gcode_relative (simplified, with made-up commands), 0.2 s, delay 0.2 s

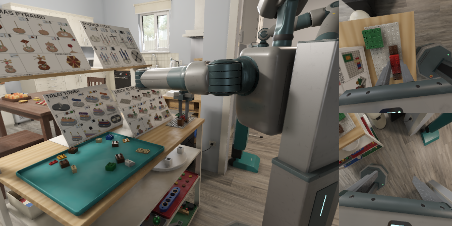R 460 -390 305, 0 0 -100, 0 -100 0, 128. L 630 74 54, 0 0 -100, -80 -60 0, 31. Base. Camera -431 671 458, 87 -40 -30, -42 -91 -1

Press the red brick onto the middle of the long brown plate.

T2 G91 G1 X-0.2 Y0.3 Z-6.0 A0.0 B0.0 C0.0 S0.0
